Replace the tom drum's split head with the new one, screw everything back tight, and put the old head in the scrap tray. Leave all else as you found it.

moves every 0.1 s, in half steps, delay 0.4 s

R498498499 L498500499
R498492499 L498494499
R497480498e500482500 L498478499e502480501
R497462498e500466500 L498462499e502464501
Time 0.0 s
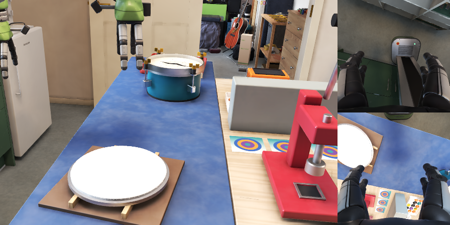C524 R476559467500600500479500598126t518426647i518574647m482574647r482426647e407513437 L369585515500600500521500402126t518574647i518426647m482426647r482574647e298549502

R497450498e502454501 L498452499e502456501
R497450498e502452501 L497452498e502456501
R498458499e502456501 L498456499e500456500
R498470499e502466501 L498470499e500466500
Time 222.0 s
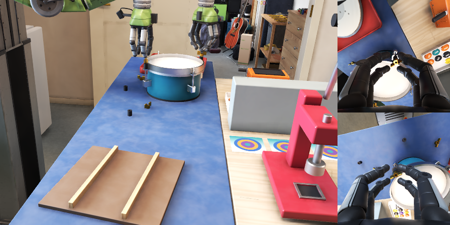C524 R477575546500600500512500599015t518484647i518515646m482516647r482484647e404532528 L533575584500600500586500449016t518516646i518484647m482484646r482516646e459520604

R507498492498398499500e509496501 L490498494499398502500e499500497
R507498497498422499500e509494501 L490498494502424501500
R503500499500450500500e509502501 L491498495502450501500e500498496
R501498498500476500500 L494498499500476500500
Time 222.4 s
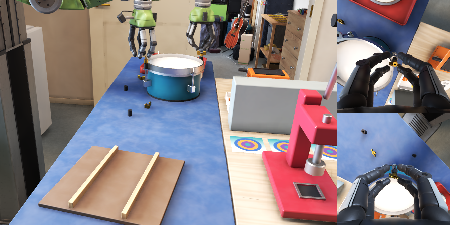C524 R478575543499600501433499575015t518484647i518515646m482516647r482484647e404530528 L531575584501600500595499530016t518516646i518484647m482484646r482516646e456525604

hold
hold
L497498501500500500500
hold
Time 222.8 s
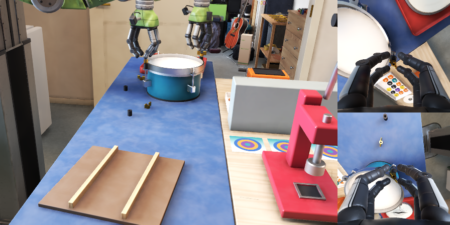C524 R479575543499600500406499533015t518484647i518515646m482516647r482484647e405529528 L529575583500600500569500573016t518516646i518484647m482484646r482516646e456526603

hold
R496506502501504498500 L498504499500492500500
R496514502501508498500 L499510497499484502500
R496518502 L497514498500488500500
R497516501 L497516501
R497512501500502500500 L497512501
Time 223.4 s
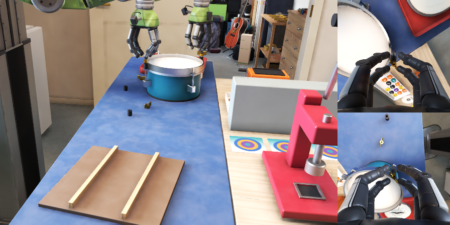C524 R479575542499600500405499532015t518484647i518515646m482516647r482484647e406529528 L529575583500600500568500573016t518516646i518484647m482484646r482516646e456526604

R497506501500508500500 L499504502500506500500
R492502505500544500500 L501500505498542499500
R488500509501582498500 L506500509498582499500
R487498511500600500500 L511498509500600500500
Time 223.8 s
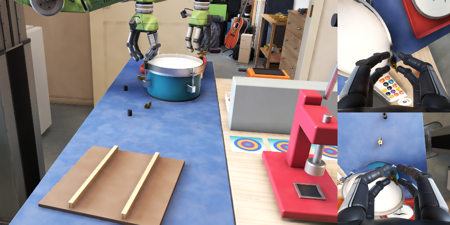C524 R479578543500600500406500535015t518484647i518515646m482516647r482484647e405532528 L529578582500600500562500578016t518516646i518484647m482484646r482516646e455527603

R488498512500604500500 L512498507500604500500
R492500514500604500500m500499500 L513498501500604500500
R493500515500604500500 L513498498500604500500
R498498515502604501500 L512498496498604499500m500501500
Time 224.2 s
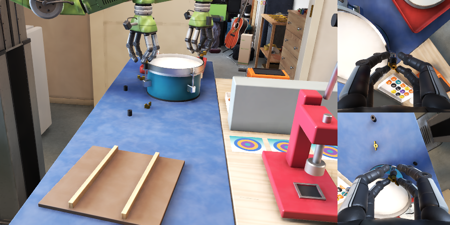C524 R478579544500600501422500563015t518484647i518515646m482516647r482484647e404534528 L530579583500600500583500556016t518516646i518484647m482484646r482516646e456526604

R500498516502604501500e513508506 L511498493499604497500
R502498515500604500500e510496506 L509498489499604497500e507484497
R504500512500604500500r500501499e511494505 L506498487500604500500m500501500
R507500511502602501500m500498499r500502499e516500505 L504498486500604500500
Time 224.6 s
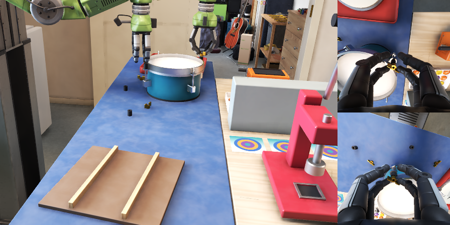C524 R476579547501600500489500599015t518484647i518515646m482517647r482484647e404539528 L534579584499600500598501481016t518516646i518484647m482484646r482516646e459521604

R506498509503588499500e516500505 L503496488498588499500
R497492501501512498500 L496492500498510499500
R488486493500428500500 L491486511501428498500m500502500r500499501
R485482486498388499500 L485482517501388498500
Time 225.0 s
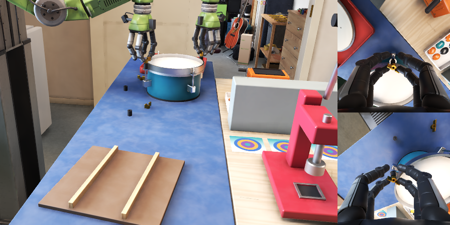C524 R477580550500600500562500578015t518484647i518515646m482517647r482484647e406539530 L537580582499600500557500418016t518516646i518484647m482484647r482516646e462516602

R488482486498380499500m500500501r500500501 L483480516500380500500m500501500r500500501
R493484484500380500500 L481482512500380500500r500500499
R497486482500382500500m500501500r500499500 L481486507502382501500m500499500
R503488480498382499500 L482490503501382503500
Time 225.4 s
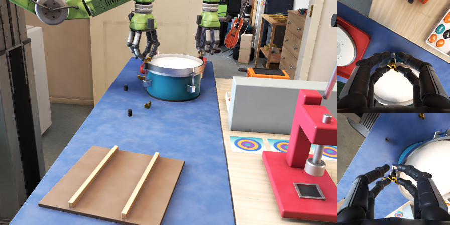C524 R478578550500600500570500571015t518484647i518515646m482515646r482485646e406538530 L537578581500600500547500412016t518516646i518484647m482484647r482516647e462516602

R505492484498382499500e507484497 L480492497499382502500
R508496486500380500500e510490499 L480496495500380500500
R510498487500380500500e514498499 L481498493500380500500e497510498
R512498491498380499500e516494500 L484496488500380500500e496504495
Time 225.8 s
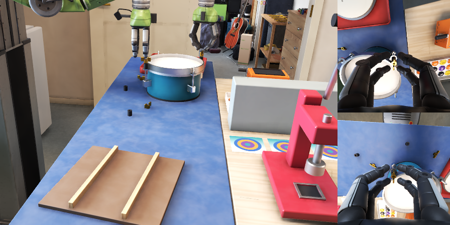C524 R476575546500600501488500599015t518484647i518515646m482515647r482485647e403532528 L533575584500600500598500482016t518516646i518484647m482485647r482515646e459521604

R515500495498380499500 L486498484499382502500e500506493
R516498500498382499500e520496503 L490500485499382502500e503502495
R517498503499382497500 L496498484500382500500
R515502507501380498500 L499502483502380501500
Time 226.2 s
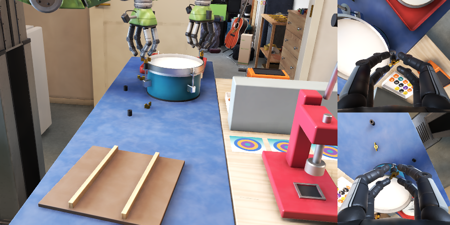C524 R478574543500600501415500553015t518484647i518515646m482516646r482484646e405529528 L530574583501600500575500566016t518516646i518484647m482484647r482515646e456525604

R511506509500388500500 L500506484499388502500
R505520508498430499500 L499520490500430500500
R499532502498484499500 L498532499500484500500
R490524497501546498500 L495524509498546499500
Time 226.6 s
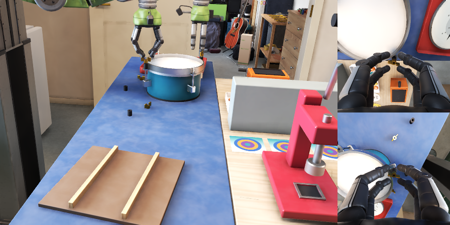C524 R482574543500600500405500468015t518484647i518515646m482516646r482484646e408527528 L528574579500600500497500600016t518516646i518484647m482484647r482515646e455526602

R485506493501594498500 L492506516498594499500
R481500493500616500500 L493498519498616499500
R479498496500620500500 L497498520500620500500
R480500502500620500500m500499500 L505498519501620498500r500499500
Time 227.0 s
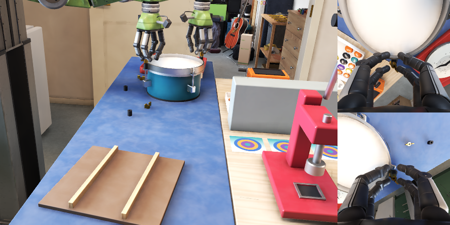C524 R484579544500600500434499425015t518484647i518515646m482516646r482484646e409527529 L529578577499600500448499585016t518516646i518484647m482484647r482515646e456527601

R481500505502620501500r500501500 L508498517500620500500
R483500508502620501500 L511498513500620500500
R486500512502620501500r500502500 L513498510498620499500
R488500516500618500500 L515498507498618499500
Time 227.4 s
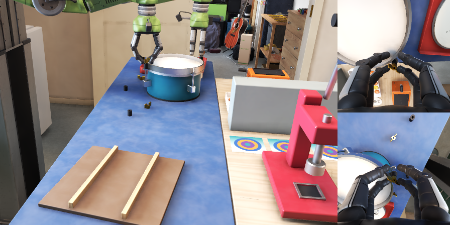C524 R481579542501600500400501493015t518484647i518515646m482516646r482483647e406532528 L528579580500600500523500597016t518516646i518484647m482484647r482517646e455528603

R490500517500618500500m500498500 L515498502501620498500
R494500517502618501500e507504504 L515498498501620498500r500499500
R499498518502620501500e509496505 L516498493500618500500
R501500517502620501500e512498507 L513498489498618499500
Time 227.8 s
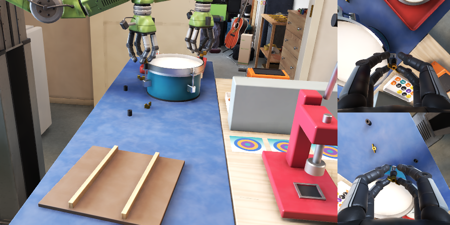C524 R477580544501600500433500574015t518484647i518515646m482516647r482484647e404538528 L531579584499600500590501543016t518516646i518484647m482484647r482516647e457525604

R505500515502620501500r500503499e515502507 L508500486498620499500
R508498514502618501500e517498506 L507498485499620497500m500501499e510494492
R508498510500602500500e516500505 L502498485499602497500e507502492
R499494502500522500500 L497492498500520500500m500502499e502504501
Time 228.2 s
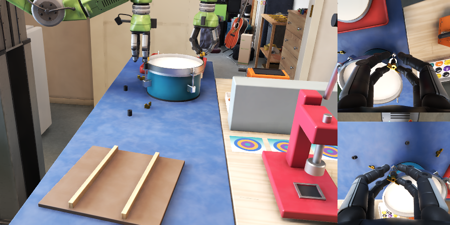C524 R476580548501600500515500599015t518484647i518515646m482516647r482483647e405540529 L535579584499600500590501456016t518516646i518484647m482483647r482516647e460518603

R490486494501432498500 L491486511500432500500m500502500e497510505
R487482487501388498500 L486482515500388500500e493520508
R486482484498380499500m500501500r500499500 L482482515500380500500e492522505
R492484483498380499500m500501500e495484497 L481482512500380500500m500499500e491516506
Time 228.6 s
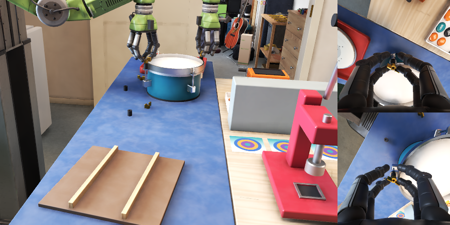C524 R478580551500600500584500554015t518484647i518515646m482516647r482484647e407540530 L537580581500600500527500404016t518516646i518484647m482483646r482516647e462515602

R497484482500382500500 L480484509500382500500m500499500e491514504
R504488482500382500500 L482488503502382501500e493518500
R506494483498380499500 L479494499501380503500e494518499
R508496486498380499500e508484498 L480496495499380502500e493514496
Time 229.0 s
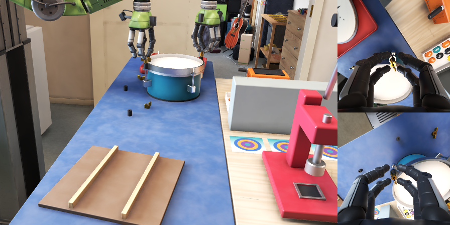C524 R476577548501600500532500595015t518484647i518515646m482515647r482486646e404534529 L535576583500600500581500441016t518516646i518484647m482485646r482515647e460520603

R509496489498382499500e512488500 L482498491500382500500
R512500491498380499500e516494500 L484500488502382501500e497508498
R515498495498380499500e518498501 L488498486499382502500e500500493
R517498499498380499500e520496503 L492496483500380500500e500496496
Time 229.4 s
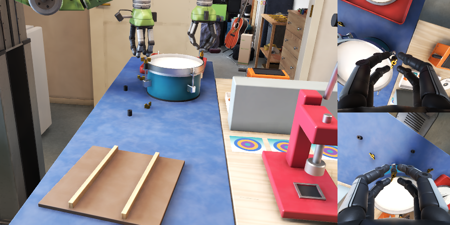C524 R477574545500600501446500584015t518484647i518515646m482516647r482485646e403530528 L532574584500600500596500527016t518516646i518484647m482484646r482515647e458524604

R515500502500382500500e518494504 L494500482500380500500e502496492
R515502507500382500500e518498504 L499502483500380500500e507494492
R511506509501388498500e514500504 L502506485499390502500e509492494
R505520508501430498500 L501518491500430500500
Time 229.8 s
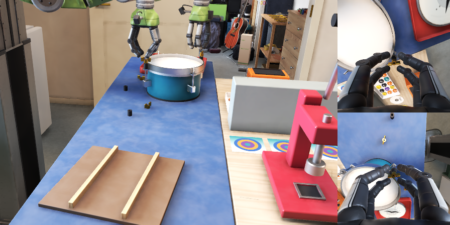C524 R480574543500600500401500511015t518484647i518515646m482516647r482485646e406528528 L529574581500600500540500592016t518516646i518484647m482484646r482515647e456527603

R501530503499476497500 L497530498
R497524501498496499500 L497522501
L497508501498500499500
hold
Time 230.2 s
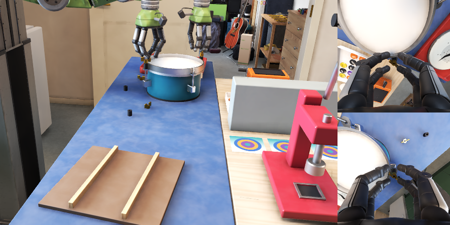C524 R484575544500600500427500431015t518484647i518515646m482516647r482485646e410528528 L529575577500600500456500590016t518516646i518484647m482484646r482515647e456526601

L496498502
Lr500501500
R497498501500508500500 L496498502500508500500
R492498498502550501500 L495498509500550500500
